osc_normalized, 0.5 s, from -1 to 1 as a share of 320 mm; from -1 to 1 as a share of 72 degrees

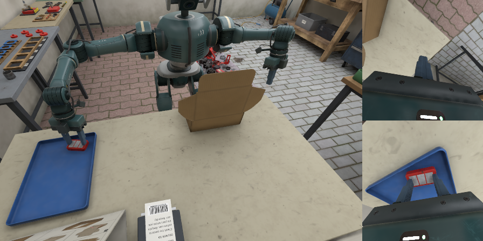R 477 -554 32, 20 -5 -98, 25 97 0, 50. L 387 338 139, 17 0 -98, -41 91 -7, 0. Base. Camera 983 -228 618, -66 15 -73, 21 98 1

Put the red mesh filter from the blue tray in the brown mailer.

[-0.016, 0.008, 0.077, 0.003, -0.002, 0.001, -0.58, 0.000, 0.000, 0.000, 0.000, 0.000, 0.000, 0.99, 0.000, 0.000, 0.000]
